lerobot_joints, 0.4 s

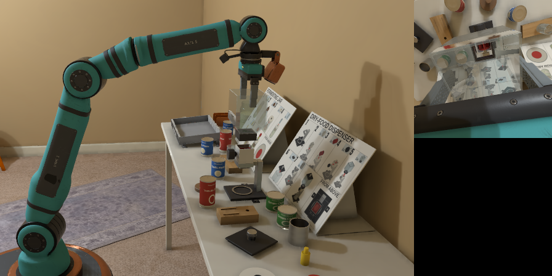R joints 32 14 63 0 103 -9, 667 -382 342, 0 1 -100, 39 92 0, 104. Camera -195 -1412 644, 54 78 -31, 83 -56 3
{"j1.pos": 32.3, "j2.pos": 14.1, "j3.pos": 63.3, "j4.pos": 0.3, "j5.pos": 102.6, "j6.pos": -9.5, "grip.pos": 94}

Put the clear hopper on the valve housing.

{"j1.pos": 32.2, "j2.pos": 13.0, "j3.pos": 68.0, "j4.pos": 0.3, "j5.pos": 99.1, "j6.pos": -9.8, "grip.pos": 85}
